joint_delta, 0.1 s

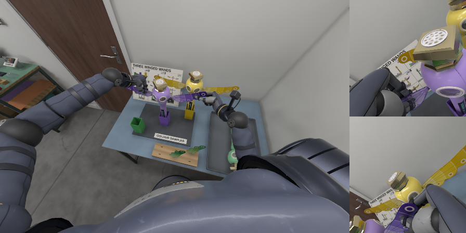R joints -18 12 14 135 34 -47 74, 472 -238 378, 63 73 -25, 72 -68 -15, 0, tips 14 41 124, 24 49 125, 5 53 125, -10 43 56, -22 42 51. L joints 71 27 -80 83 62 -47 25, 630 8 328, 2 -15 -99, -80 59 -11, 0, tips 15 -40 124, 21 -50 126, 4 -49 125, -13 -47 122, -27 -49 109. Torso joints 872. Base. Head -16 57. Camera 118 -20 810, 52 -15 -84, -28 -96 0

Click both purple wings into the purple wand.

R503502492497491503508501t510535480i492479488m500486492r500500500l500500500 L500500500500500501500501t502468483i497525487m501507496r501504498l500500500 B500500500
